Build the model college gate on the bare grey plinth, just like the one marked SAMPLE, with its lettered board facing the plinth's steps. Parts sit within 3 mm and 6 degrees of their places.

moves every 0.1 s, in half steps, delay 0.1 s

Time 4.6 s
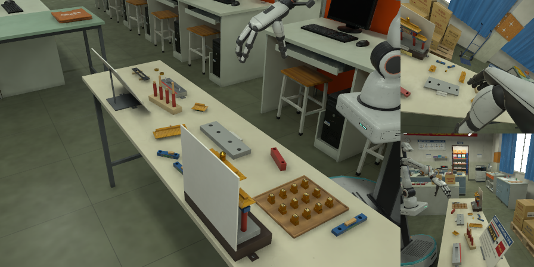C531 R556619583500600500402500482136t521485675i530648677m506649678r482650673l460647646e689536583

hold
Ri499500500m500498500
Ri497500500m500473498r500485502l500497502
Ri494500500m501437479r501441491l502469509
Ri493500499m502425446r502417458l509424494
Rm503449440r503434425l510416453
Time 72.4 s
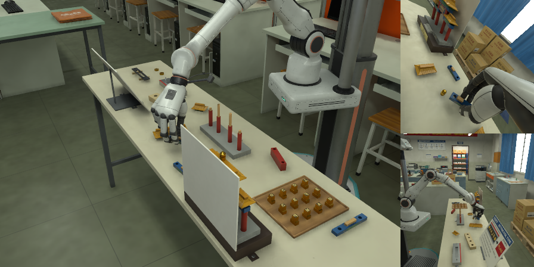C531 R473680542500600500455500411014t521546677i534582678m509583678r486560579l469559572e559560617

R567432501500520500500
R580430501500524500500
R584436500501526498500
R580446501503524499500
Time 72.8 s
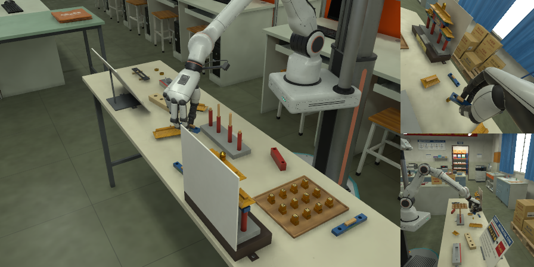C531 R487666542500600499442499418014t521546677i534582678m509583678r486560579l469559572e575548622

R573452501503522499500
R571456500501520498500
R569462502503520499500
R569464502503520499500
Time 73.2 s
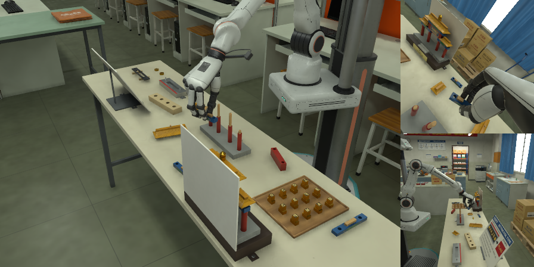C531 R503655542500600498429499430014t521546677i534582678m509583678r486560579l469559572e592540628

R570466500503522499500
R573470501503522497500
R567484501501520498500
R557502500501518498500
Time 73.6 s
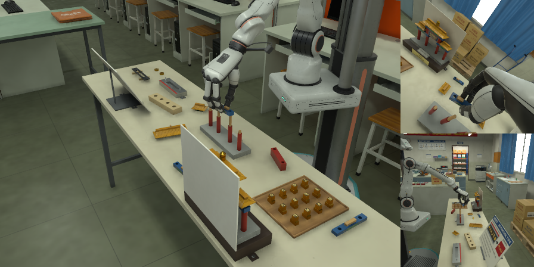C531 R520648542500600499417500445014t521546677i534582678m509583678r486560579l469559572e605536636

R534516500
R515522501503502499500
R503516503
R501506503501500498500
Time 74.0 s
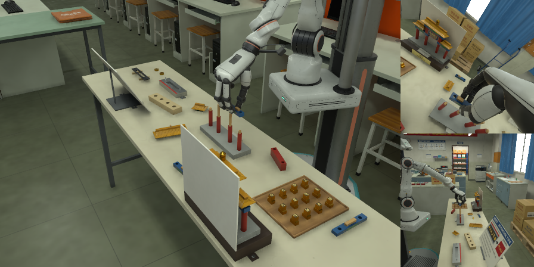C531 R527651542501600499413500450014t521546677i534582678m509583678r486560579l469559572e606536636

hold
hold
R500504500
R499510497
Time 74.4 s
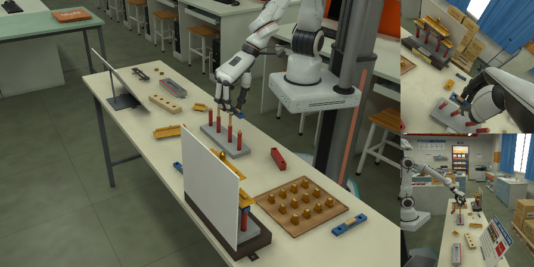C531 R527651542501600499413501450014t521546677i534582678m509583678r486560579l469559572e605536636

R499510497
R500508500
R501506503
R501504503
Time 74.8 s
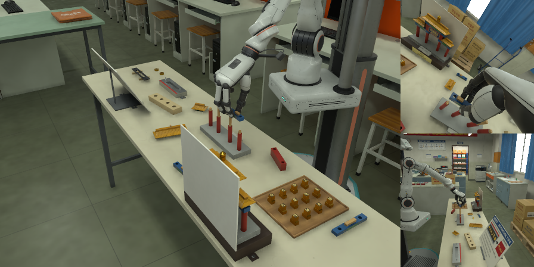C531 R526654541502600500413501450014t521546677i534582678m509583678r486560579l469559572e604537634

R501504503
hold
hold
R499498502
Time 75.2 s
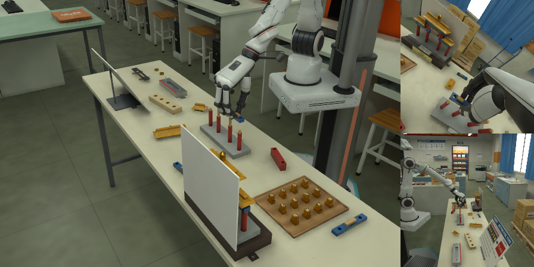C531 R526655541501600500413501450014t521546677i534582678m509583678r486560579l469559572e604537634

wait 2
R501508503
R501516503t502517495i498490497m500493498r499501500
R501520503
R499520502
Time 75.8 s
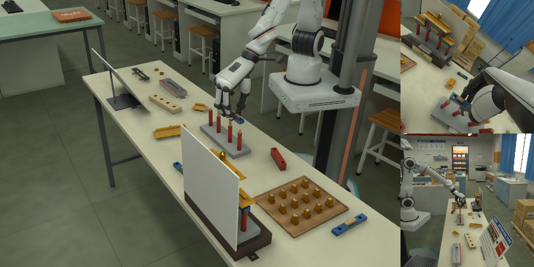C531 R526657541502600500413501450014t521546677i534582678m509583678r486560579l469559572e603537633

R501526503
R501528503
R501520503
R499512502
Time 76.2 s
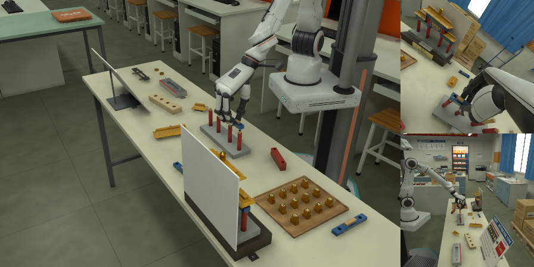C531 R526663541502600500413501450014t521546677i534582678m509583678r485561580l469559573e601538630

R499506502
R501504503
R501502503499500502500
R499502502
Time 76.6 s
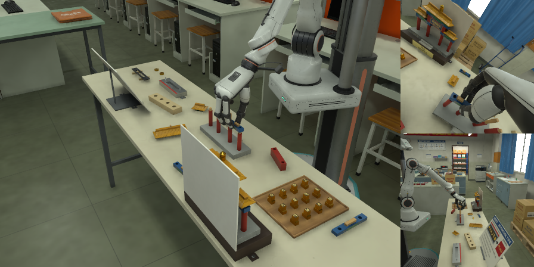C531 R526665541501600500413501450014t521546677i534582678m509583678r485561580l469559573e600538629

hold
hold
R501498503
hold
R501500503
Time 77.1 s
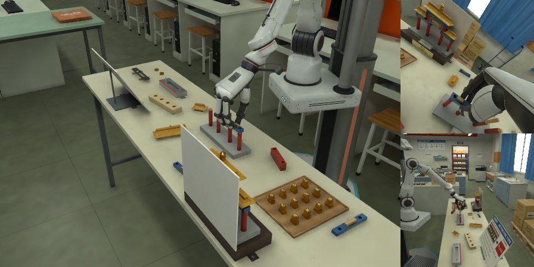C531 R526666541501600499413500450014t521546677i534582678m509583678r485561580l469559573e600538629

R502506501
R502512501
R499510502
hold
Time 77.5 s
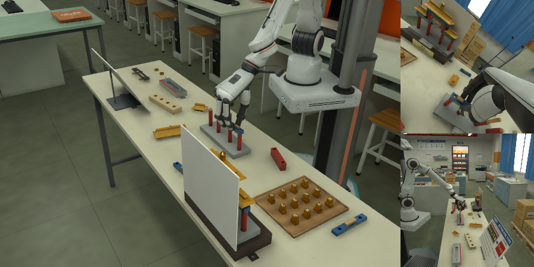C531 R526668541501600499413500450014t521546677i534582678m509582678r485561580l469559573e600538628

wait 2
Rt501509498i499495498m500496498
Rt501500500i500499500m500499500
Rt500499500i500501500m500501500
Rt500499500i500502500m500502500
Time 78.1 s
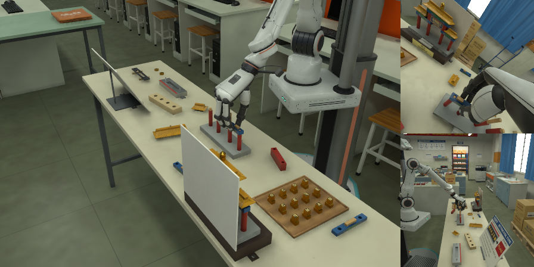C531 R526668541501600499413500450017t522544678i534583679m509583678r485561580l469559573e600538628

R501500503t500499500i500503500m500503500
Rt500498500i500503500m500503500
Rt500493499i500509500m500509500r500499502l501498503
Rt500495499i500509499r500497509l500498504
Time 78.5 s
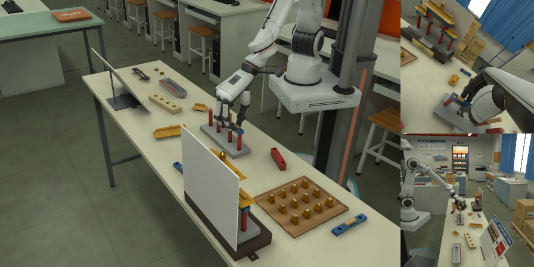C531 R526668541501600499413500450022t521542677i534586679m509587678r485561580l469559573e599538628

Rm500506500r500499507l501497508
Ri500502500r500499503l500499505
Rt500501500r500500503l500500504
Rl501500502
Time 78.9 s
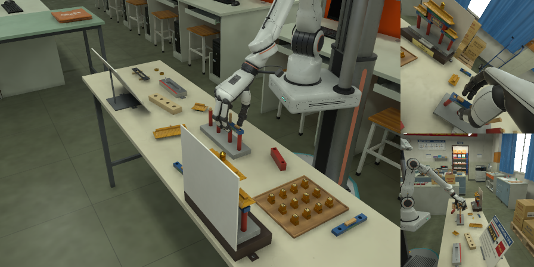C531 R526668541501600499413500450034t521538677i534594678m509594678r486558588l469556581e599538628

R501488503r500500503l501500502
R501470503r500500503l501500502
R499448502r500500503
R498430499l501499502
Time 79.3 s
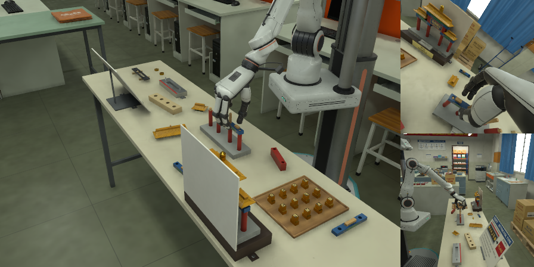C531 R526664541501600499413500450034t521539677i534594678m509594678r486558591l469556583e601538629

R481432487r500499502
R452456467501496498500
R427484453
R418508450500496500500
